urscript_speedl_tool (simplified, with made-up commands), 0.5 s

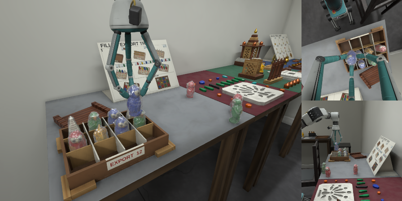R -46 147 381, 1 100 1, -97 1 25, 32, tips 0 -22 198, 20 11 199, -19 10 199. Base. Camera 320, 0 41 91, 100 1 0

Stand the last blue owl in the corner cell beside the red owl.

speedl(in_tool([0.213, 0.092, 0.026, 0.01, 0.00, 0.92]), a=5)
rq_move(230)
set_thumb([0.000, 0.000, 0.000])
set_index([0.000, 0.000, 0.000])
set_middle([-0.002, -0.003, 0.001])
set_base([0.000, 0.000, 0.000])
